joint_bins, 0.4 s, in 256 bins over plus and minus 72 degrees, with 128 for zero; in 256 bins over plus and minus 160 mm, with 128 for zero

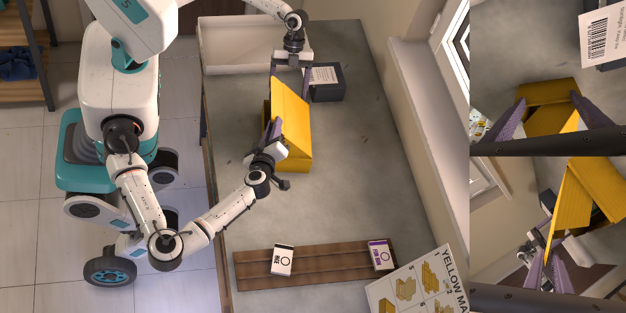R joints 82 71 -83 112 155 -33 60, 482 -104 209, 29 93 -21, -67 5 -74, 16. L joints 101 32 -104 71 -54 71 -61, 558 99 80, -3 -47 -88, 100 -7 0, 96. Torso joints 210. Base. Camera 203 -1147 1613, 9 55 -83, 100 -5 7

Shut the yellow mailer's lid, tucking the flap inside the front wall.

87 128 159 134 141 140 51 0 128 128 128 128 128 128 128 191 129 128 128 128
